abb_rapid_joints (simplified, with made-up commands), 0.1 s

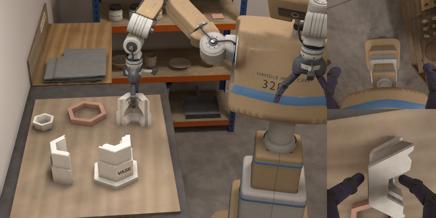R joints 53 140 -66 131 -69 19 85, 56 -564 114, 0 0 -100, 100 10 0, 54, tips 0 -36 146, 0 35 147. L joints 159 -18 -134 67 -40 84 -81, 347 5 351, 0 0 -100, 0 -100 0, 126, tips 0 75 146, 0 -74 147. Torso joints 506. Base. Camera 1648 -190 1122, -83 -14 -54, -17 99 1
T_ROB_R: MoveAbsJ [52.8,139.6,-65.8,130.6,-69.0,18.8,85.2], v10, fine, tool0;
T_ROB_R: g_MoveTo 54.4;
T_ROB_R: Set_thumb [0.0,-35.7,146.1];
T_ROB_R: Set_index [0.0,35.3,146.9];
T_ROB_L: MoveAbsJ [159.1,-18.3,-133.8,66.6,-39.7,84.0,-80.7], v10, fine, tool0;
T_ROB_L: g_MoveTo 126.1;
T_ROB_L: Set_thumb [0.0,74.6,146.0];
T_ROB_L: Set_index [0.0,-74.1,146.5];
Set_torso [506.1];
Set_base [0.0,0.0,0.0];

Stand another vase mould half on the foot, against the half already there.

T_ROB_R: MoveAbsJ [52.8,139.5,-66.1,130.2,-68.9,18.7,84.8], v20, fine, tool0;
T_ROB_R: g_MoveTo 54.6;
T_ROB_R: Set_thumb [0.0,-36.1,145.6];
T_ROB_R: Set_index [0.0,35.2,147.0];
Set_base [0.1,0.0,0.0];
